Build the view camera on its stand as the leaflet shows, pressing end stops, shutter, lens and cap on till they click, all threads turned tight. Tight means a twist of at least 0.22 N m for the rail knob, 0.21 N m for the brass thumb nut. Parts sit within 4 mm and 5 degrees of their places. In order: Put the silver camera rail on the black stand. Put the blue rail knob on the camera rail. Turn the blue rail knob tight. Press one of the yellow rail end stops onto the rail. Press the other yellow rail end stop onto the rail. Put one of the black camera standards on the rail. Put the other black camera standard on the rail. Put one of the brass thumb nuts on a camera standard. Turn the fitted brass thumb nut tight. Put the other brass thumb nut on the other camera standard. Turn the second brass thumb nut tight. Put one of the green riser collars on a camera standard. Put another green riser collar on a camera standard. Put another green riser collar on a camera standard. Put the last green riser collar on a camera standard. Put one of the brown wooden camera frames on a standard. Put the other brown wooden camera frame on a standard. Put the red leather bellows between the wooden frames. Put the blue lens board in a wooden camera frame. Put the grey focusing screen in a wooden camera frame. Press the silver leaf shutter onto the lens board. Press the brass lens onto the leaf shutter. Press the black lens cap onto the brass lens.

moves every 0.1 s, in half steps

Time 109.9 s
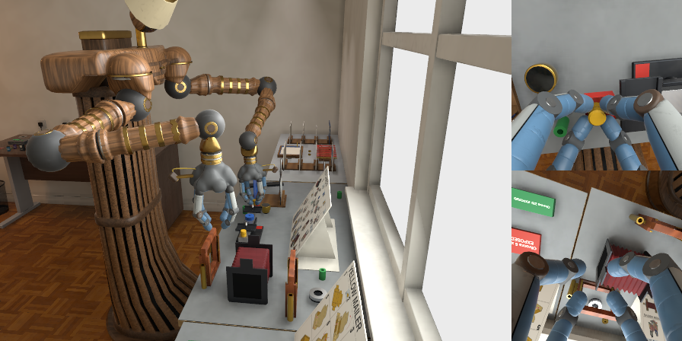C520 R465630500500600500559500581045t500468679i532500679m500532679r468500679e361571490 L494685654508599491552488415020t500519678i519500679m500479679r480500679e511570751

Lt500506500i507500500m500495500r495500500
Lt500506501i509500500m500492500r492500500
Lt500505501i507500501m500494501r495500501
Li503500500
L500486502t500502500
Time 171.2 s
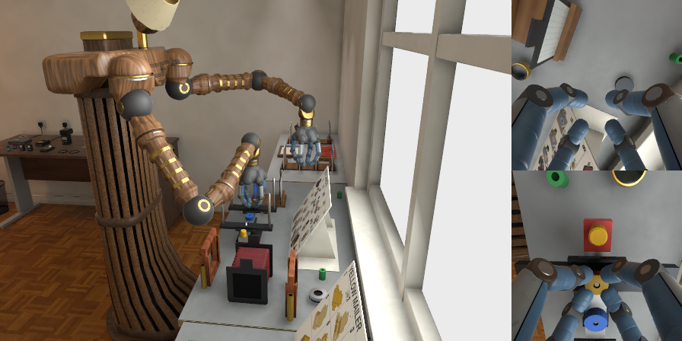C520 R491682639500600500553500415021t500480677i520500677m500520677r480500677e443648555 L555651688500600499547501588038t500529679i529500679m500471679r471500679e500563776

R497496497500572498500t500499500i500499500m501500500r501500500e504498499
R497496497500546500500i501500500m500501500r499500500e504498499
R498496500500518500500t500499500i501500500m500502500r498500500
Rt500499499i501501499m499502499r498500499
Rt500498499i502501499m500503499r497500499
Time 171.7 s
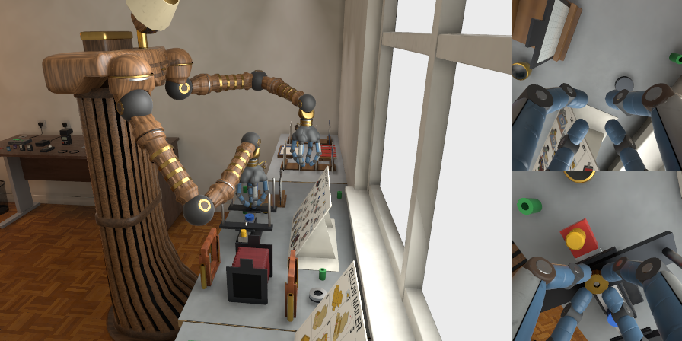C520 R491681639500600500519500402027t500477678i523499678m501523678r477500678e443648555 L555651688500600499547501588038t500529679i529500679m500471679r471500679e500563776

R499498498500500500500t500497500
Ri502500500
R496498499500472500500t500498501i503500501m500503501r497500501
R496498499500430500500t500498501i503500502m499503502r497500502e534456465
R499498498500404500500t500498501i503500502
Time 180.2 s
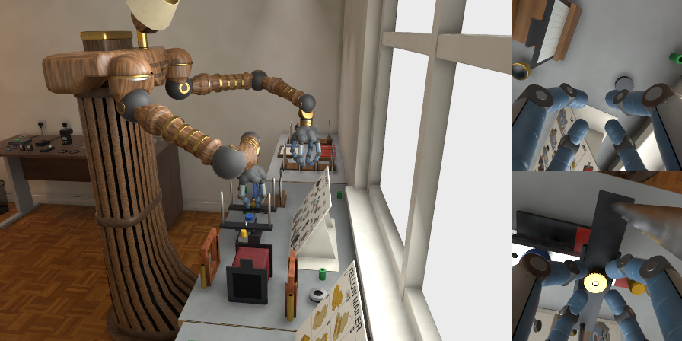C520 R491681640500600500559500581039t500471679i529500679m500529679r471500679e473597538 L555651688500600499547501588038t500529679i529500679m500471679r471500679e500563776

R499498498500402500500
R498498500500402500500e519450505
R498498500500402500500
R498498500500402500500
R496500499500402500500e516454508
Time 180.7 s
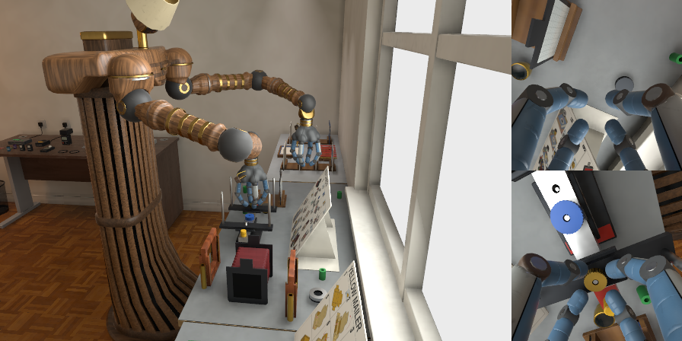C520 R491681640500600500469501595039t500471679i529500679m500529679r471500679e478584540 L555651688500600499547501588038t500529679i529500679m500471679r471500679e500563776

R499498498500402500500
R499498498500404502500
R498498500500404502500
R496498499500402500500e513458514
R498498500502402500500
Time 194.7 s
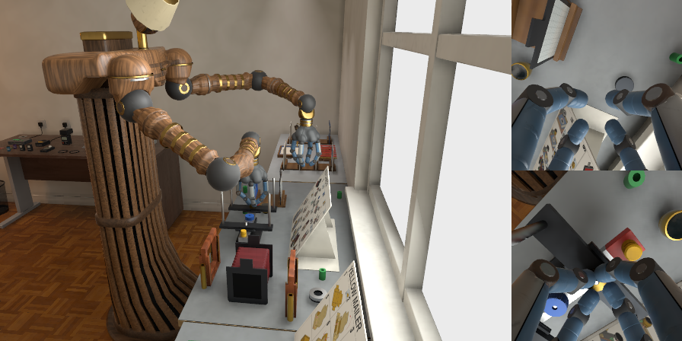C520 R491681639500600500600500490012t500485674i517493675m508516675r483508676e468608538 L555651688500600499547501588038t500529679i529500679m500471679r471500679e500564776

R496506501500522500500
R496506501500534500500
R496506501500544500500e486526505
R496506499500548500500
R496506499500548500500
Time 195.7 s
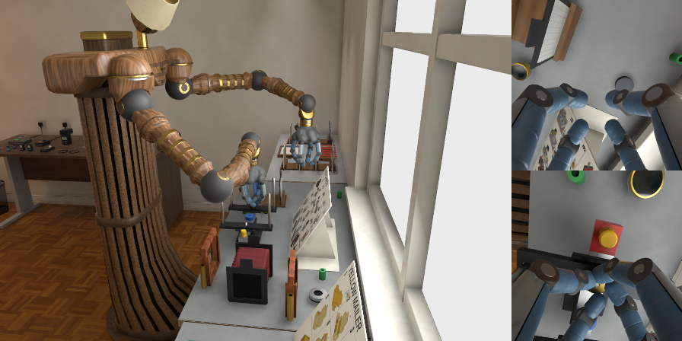C520 R491681640500600501574501433008t500487673i514491674m514514673r487517673e461620540 L555651688500600499547501588038t500529679i529500679m500471679r471500679e500563776

R497504497498518500500
R497504497498518500500
R497502497498518500500
R497502497498518500500
R497502497498516500500
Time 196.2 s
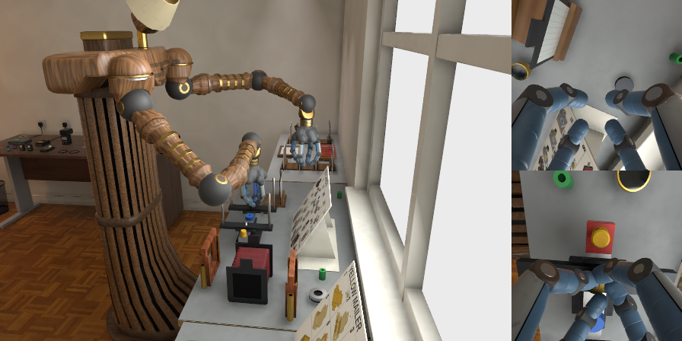C520 R491681640499600501563501423006t500487673i514491674m515512673r488518673e460623541 L555651688500600499547501588038t500529679i529500679m500471679r471500679e500563776

R497502497496516499500e501504504
R497502497496518499500
R495502497498518500500
R495502497499524498500
R495502497496536499500e494518509
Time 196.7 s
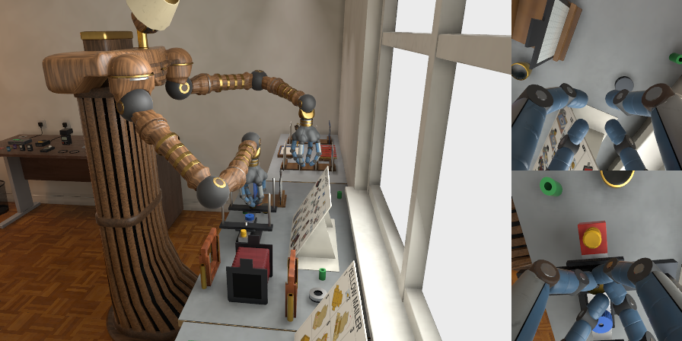C520 R491681640500600501549501413003t500488672i514491673m515510672r490520671e458626542 L555651688500600499547501588038t500529679i529500679m500471679r471500679e500563776

R495502497496536499500
R495502497498520500500
R498498500500498500500
hold
hold
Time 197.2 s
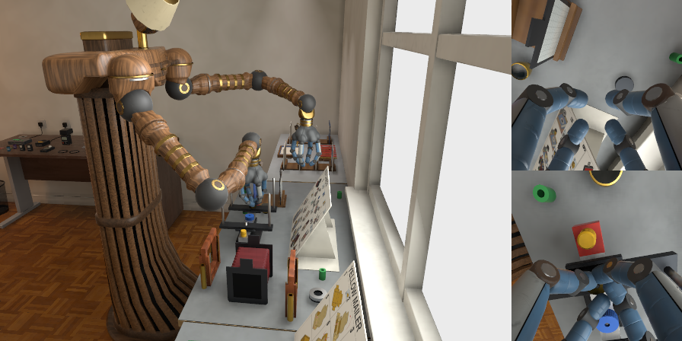C520 R491681640499600502541502409002t500488672i514491673m515509671r491520671e457628542 L555651688500600500547501588038t500529679i529500679m500471679r471500679e500563776

Rt500508495m485486490r515480490
hold
hold
R496500499498514500500
R496500499498528500500
R496498499498524500500
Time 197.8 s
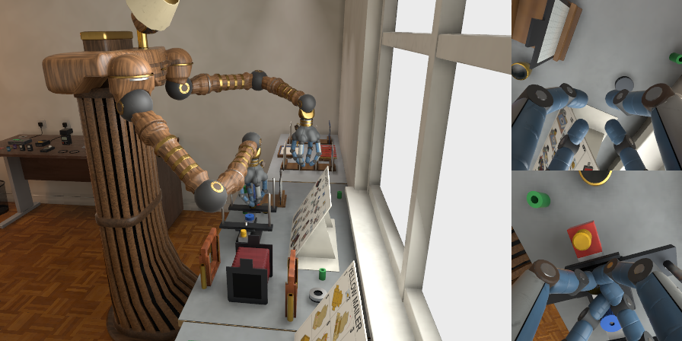C520 R491681640499600502530502405000t500488672i513492673m508505668r494513670e456629543 L555651688500600499547501588038t500529679i529500679m500471679r471500679e500563776

Rm488489492
R497500497m492491494r511492492
Rt500487507i510507505m492516510r486495509
Rm492512510r489496509
hold
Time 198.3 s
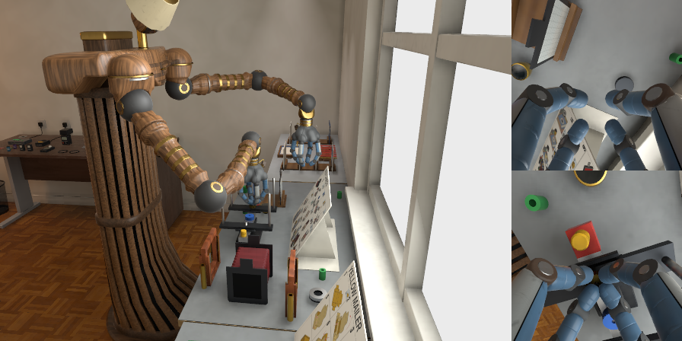C520 R491680640500600501528501404014t500478678i521499677m504512674r491501673e456630544 L555651688500600499547501588038t500529679i529500679m500471679r471500679e500563776

Rr493498506
Rt500506497i492501496m496500500r499499501
Rt500515492i479500489m496489493r510499494
R494508499500512500500t500521488i470500482m496479485r519499486e496506499
R496506499500530500500t500515491i477501485e488516505
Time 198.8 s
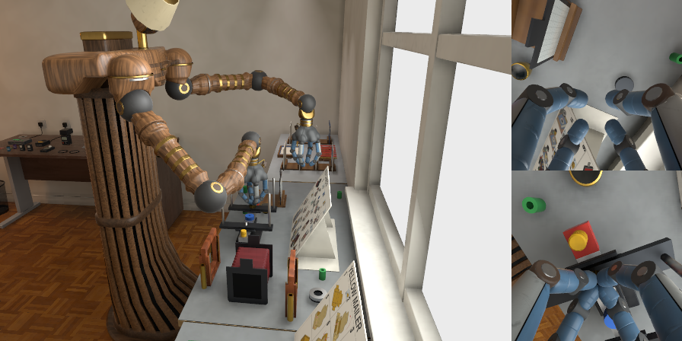C520 R492680640500600501521501402002t500487673i514498674m504509673r493500672e456630544 L555651688500600499547501588038t500529679i529500679m500471679r471500679e500563775

R494506499500526500500t500511494r517500488
Rt500510494i479502486m496482487
R492504498
R499498498500500500500
hold
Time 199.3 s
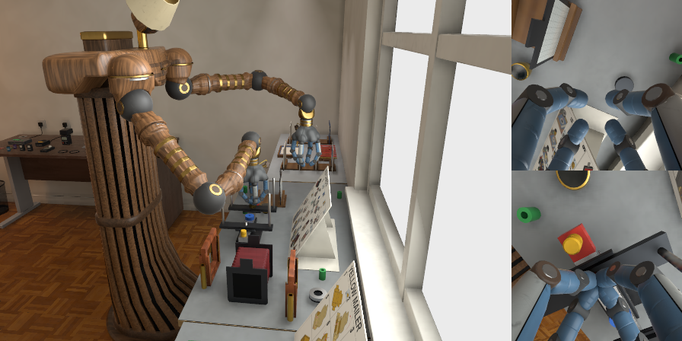C520 R492681640501600501513501401002t500488673i513497674m504509673r493500672e454632545 L555651688500600499547501588038t500529679i529500679m500471679r471500679e500563776

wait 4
Rt500506496i485503490m496487491r512500492
Rt500496501i499503498m496502499r497500500
Rt500486505i513503504m496516505r482500506
Rt500485505i516503505m497519506r479500507
R496500499r481500507
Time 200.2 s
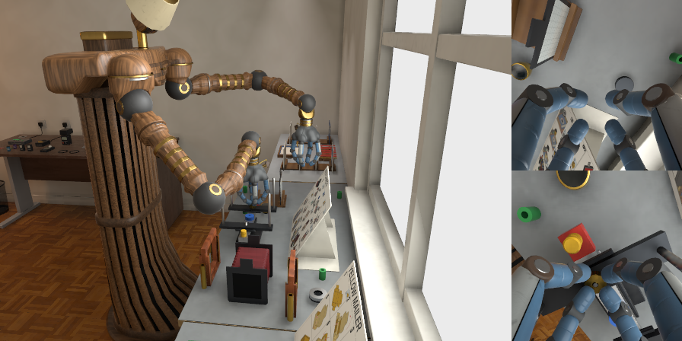C520 R492680640501600501513501401026t500474678i524500677m501519675r481500675e454632545 L555651688500600499547501588038t500529679i529500679m500471679r471500679e500563776

Rm499514505r486500505
Rm499510504r487500505
Rm500503501r485500505
Rm500499500r484500506
Rr483500506
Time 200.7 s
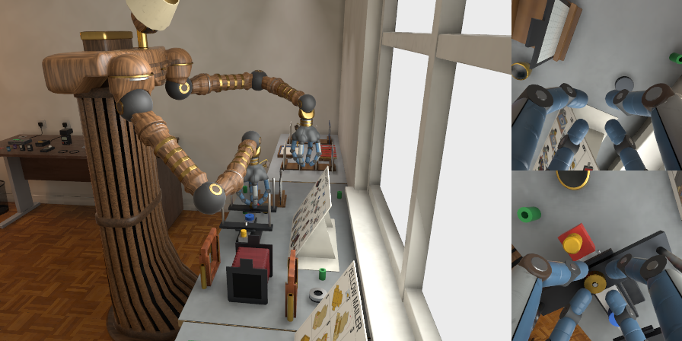C520 R492680640501600501513501401039t500472679i529500679m500530679r471500678e454632545 L555651688500600499547501588038t500529679i529500679m500471679r471500679e500563776

Rr483500507
Rr501500500
Rr507500498
R497498497r509500497
R493498496498498501500
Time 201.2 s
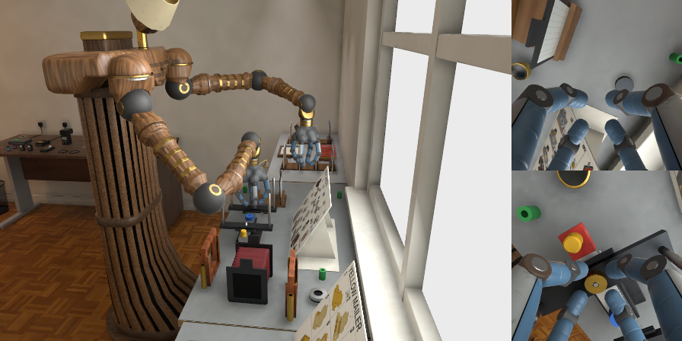C520 R492680640501600501513501401038t500472679i529500679m500529679r470500679e454632545 L555651688500600499547501588038t500529679i529500679m500471679r471500679e500563776

R491500496498470501500
R494500499500430500500r501500500e528454480
R499500498500406500500
R499500498500400500500e536436480
R498500500500400500500
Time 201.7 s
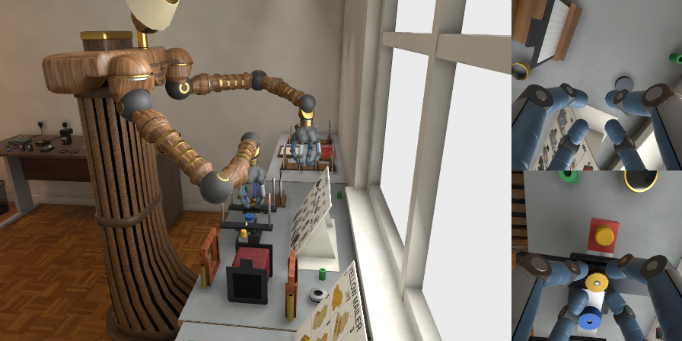C520 R491681639501600499576499435038t500472679i529500679m500529679r471500679e461621540 L555651688500600499547501588038t500529679i529500679m500471679r471500679e500563776

R498500500502400500500e531440485
R498500500501402502500
R499500498500402500500e529442493
R498500500500400500500
R498500500501400502500i499500500m500498500r501500500
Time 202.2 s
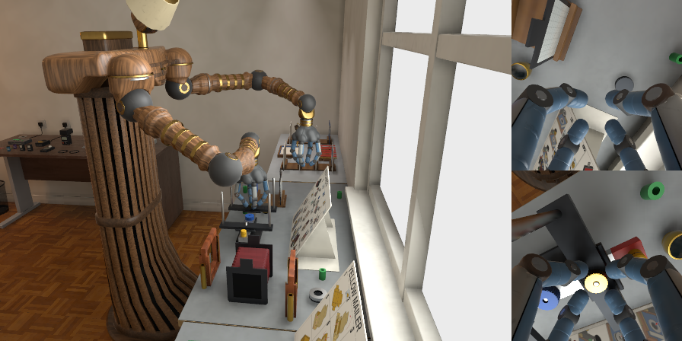C520 R491681639500600500597500525038t500472679i529500679m500529679r471500679e469604538 L555651688500600499547501588038t500529679i529500679m500471679r471500679e500563776

R498500500501414502500t500506500i494500500m500493500r507500500e521452497
R498498500500432500500t500511500i489500500m500488500r512500500
R498498500500456500500t500509500i491500500m500492499r509500500
Rt500506497i490500495m500489494r510500495
Rt500513491i481500488m501479486r521501486
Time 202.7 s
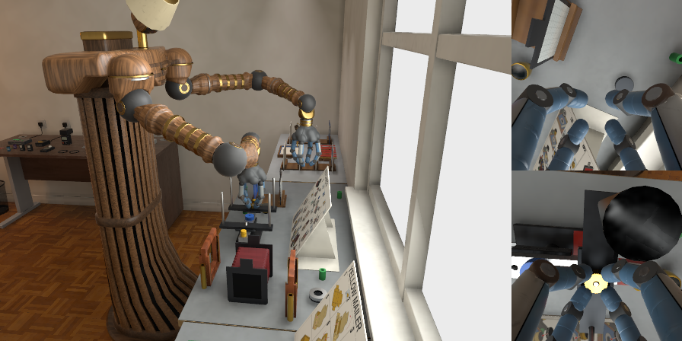C520 R491682639500600500577500564024t500478679i521501679m499521679r478499680e473596538 L555651688500600499547501588038t500529679i529500679m500471679r471500679e500563776

Rt500520486i472499480m501469479r531501478
Ri473499482
Ri474499483m501471481
R498496500500506498500
R498496500500524498500
R498496500500534500500
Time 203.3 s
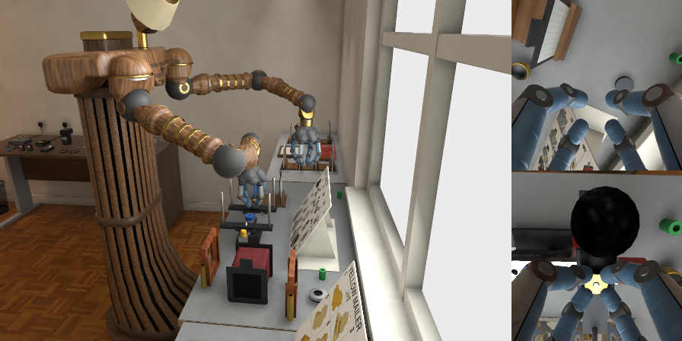C520 R491682639500600500582500557021t500480677i520500677m500520678r479500678e472598538 L555651688500600499547501588038t500529679i529500679m500471679r471500679e500563776

R498496500500522500500
R496496499500508500500
Rt500518489i474502483m497471482r528498482
hold
hold
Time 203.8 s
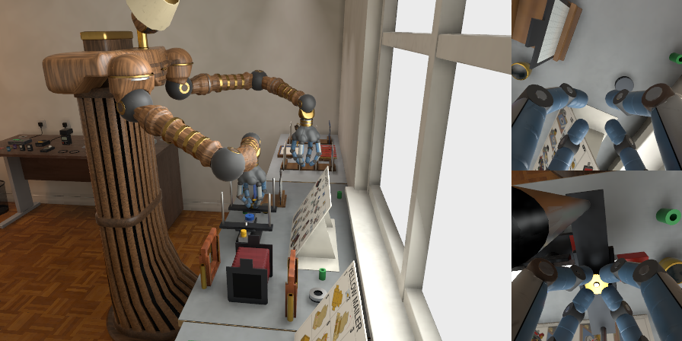C520 R491682639500600500587500548021t500480677i520498677m502520678r480502678e471600538 L555651688500600499547501588038t500529679i529500679m500471679r471500679e500563776

R498496501500518498500i474503483m496471481r528497481e500504502
R498496501500534498500
R498496500500526500500
Ri474506483m493471481r528494481
Rm492471481r527492482
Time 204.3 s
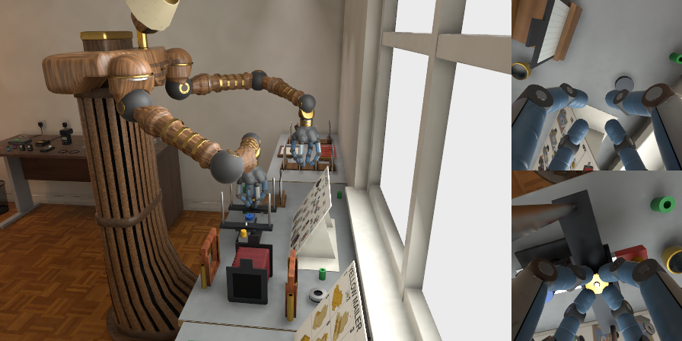C520 R491682639500600500594500534020t500480677i520497677m504520678r480503677e471602538 L555651688500600500547501588038t500529679i529500679m500471679r471500679e500563776

hold
Ri474508483m491471481r527492483
hold
R498498501500504498500i474509483m490471480r527491482
R498498501500512498500
R496500499500516500500i476509485m491472482r527491483
R494506499500512502500t500512493i478499486m502477485r524501485
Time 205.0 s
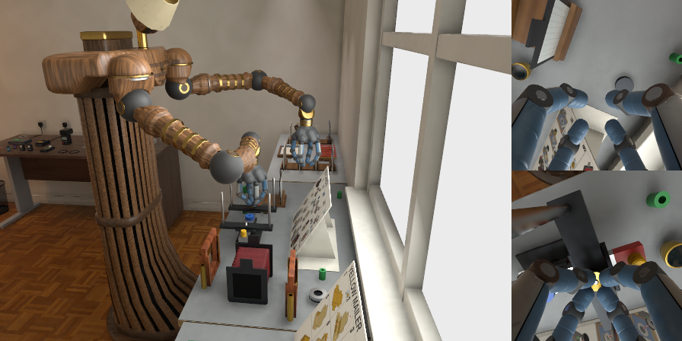C520 R491681639500600500596500528011t500485675i516501676m499515676r482500676e470602538 L555651688500600499547501588038t500529679i529500679m500471679r471500679e500563776

Rt500513492i477499485r525501484
R494506499m501476484
Rr525500483
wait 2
R494506499500514500500
R494506499500524500500
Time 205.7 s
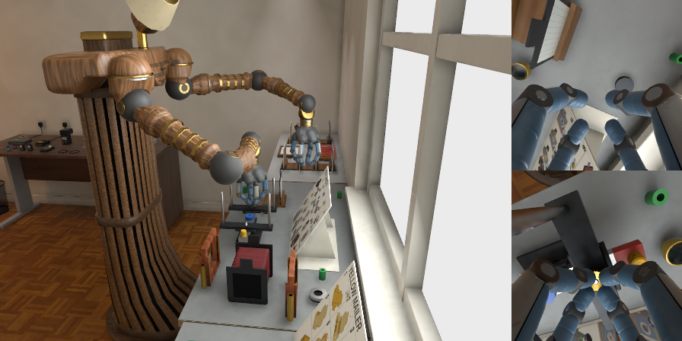C520 R491681639501600500597500523012t500484675i517500676m500516676r483500676e470603538 L555651688500600499547501588038t500529679i529500679m500471679r471500679e500563776

R494506500500518502500
hold
hold
R494506500500512500500e498506501
R494506500500520500500
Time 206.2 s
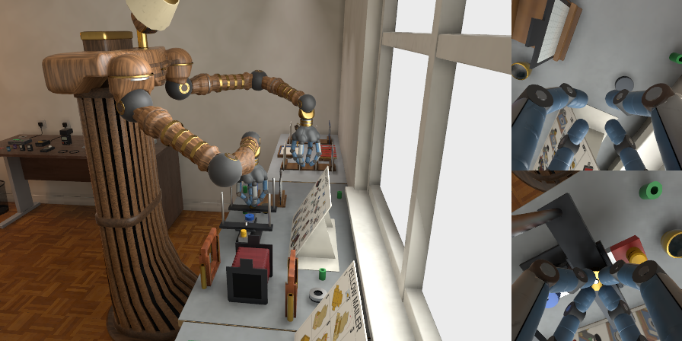C520 R491680639500600500599500514012t500484675i517499676m501516676r483502676e469605538 L555651688500600499547501588038t500529679i529500679m500471679r471500679e500563776

hold
hold
hold
R494508500500510500500
R494508500500518500500
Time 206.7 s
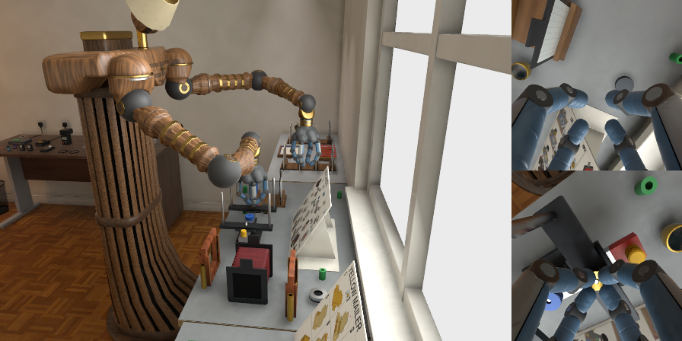C520 R491680639500600500600499506012t500484675i518498676m503516676r483503676e468606537 L555651688500600499547501588038t500529679i529500679m500471679r471500679e500563776

hold
hold
hold
R496508501500512502500
R496508501500522502500
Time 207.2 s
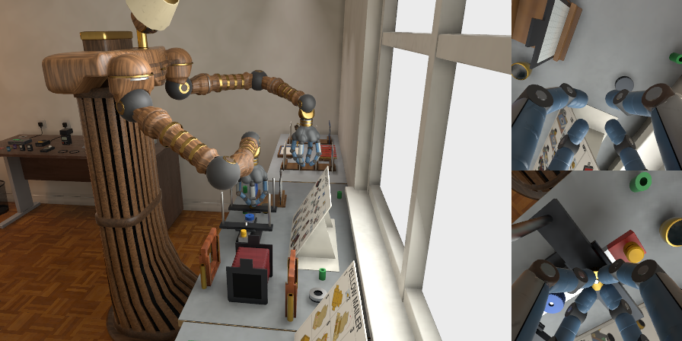C520 R491680639500600501600500499012t500484675i518497676m504516676r483504676e468607538 L555651688500600499547501588038t500529679i529500679m500471679r471500679e500563776

hold
hold
hold
R498498500500500500500
hold
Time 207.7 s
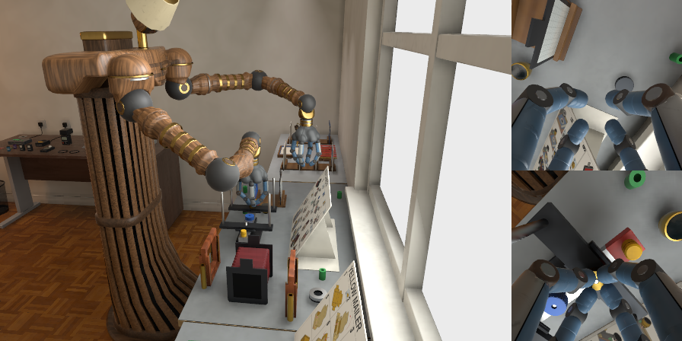C520 R491680639500600501600500493012t500484675i517496676m504516676r483504676e467608538 L555651688500600499547501588038t500529679i529500679m500471679r471500679e500563776

hold
hold
R498498500500500500500
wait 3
Rt500513492m496476484r524496484
Rt500506496i485504490m496485490r515496490
Rt500495501i500504499m496502499r500496499
Rt500488504i510504503m496512503r489496503
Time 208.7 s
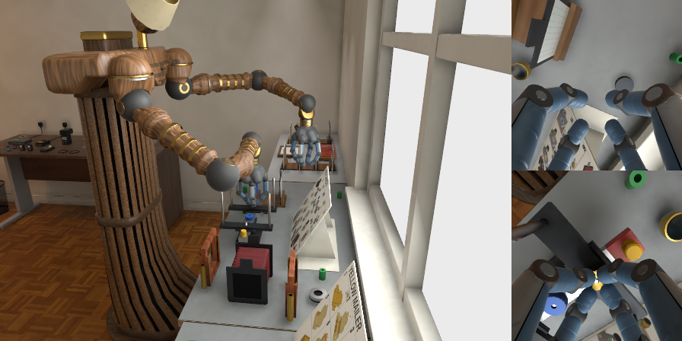C520 R491680639500600501600501494013t500484675i517496676m504516676r483504676e467608538 L555651688500600499547501588038t500529679i529500679m500471679r471500679e500563776

Rt500486504i512504503m496514503r487496503
Rt500490503i512501503r488498503
Rt500497501i505500501m500505501r495499501
Rr499500500
Rr501500500
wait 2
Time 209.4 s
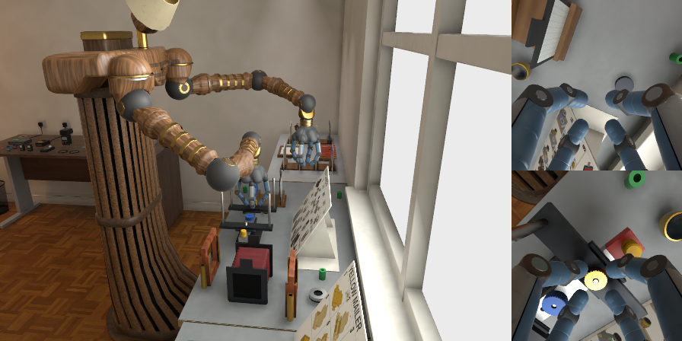C520 R491680639500600501600500493039t500471679i529500679m500529679r471500679e467608538 L555651688500600499547501588038t500529679i529500679m500471679r471500679e500563776

R494504500500502500500
R491508504498496500500
R493506502498460500500
R498502501500422500500e522456495
R498500500500406500500
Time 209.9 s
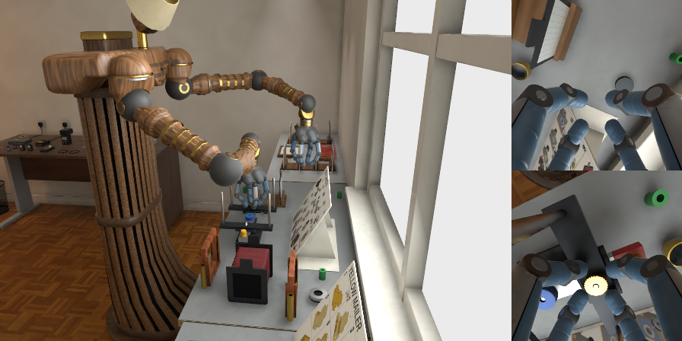C520 R490682640500600500595500532038t500471679i529500679m500529679r471500679e470604538 L555651688500600499547501588038t500529679i529500679m500471679r471500679e500563776

R499500498500402500500
R499500498502402500500e522446502
R498500500502402500500
R496500499500402500500
R496500499500402500500e519454507
